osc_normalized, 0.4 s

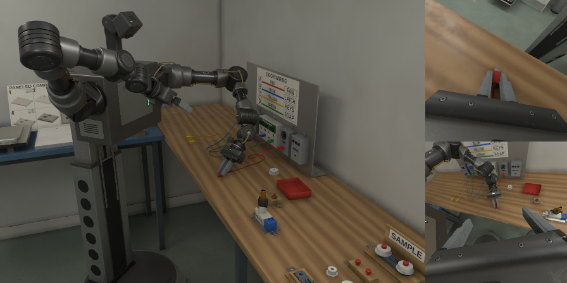R 375 -85 1209, 22 76 -61, 95 -31 -5, 110. L 419 193 837, -30 -64 -71, -91 42 0, 17. Base. Camera 1073 -1231 1568, -41 84 -35, 90 43 -2

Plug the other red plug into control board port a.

[0.000, 0.000, 0.000, 0.000, 0.000, 0.000, -1.00, -0.080, 0.036, 0.342, 0.022, 0.068, 0.123, 1.00, 0.000, 0.000, 0.000]
